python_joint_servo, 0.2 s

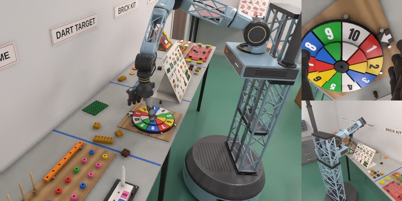R joints 15 70 56 101 106 -56 -49, 672 265 79, 0 -3 -100, 55 -83 2, 152, tips 0 -92 176, 30 91 178, 0 90 178, -30 91 178. Torso joints 631. Base. Camera 674 1365 826, -3 -85 -53, -100 0 6
arm.servo_j([0.258, 1.226, 0.984, 1.761, 1.854, -0.983, -0.848])
arm.gripper.move(0.152)
arm.move_thumb(0.000, -0.092, 0.176)
arm.move_index(0.030, 0.091, 0.178)
arm.move_middle(0.000, 0.090, 0.178)
arm.move_ring(-0.030, 0.091, 0.178)
torso.move(0.631)
base.move(0.000, 0.000, 0.000)

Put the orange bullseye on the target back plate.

arm.servo_j([0.276, 1.215, 0.981, 1.773, 1.861, -0.977, -0.809])
arm.gripper.move(0.146)
arm.move_thumb(0.000, -0.085, 0.176)
arm.move_index(0.030, 0.084, 0.178)
arm.move_middle(0.000, 0.081, 0.177)
arm.move_ring(-0.030, 0.084, 0.178)
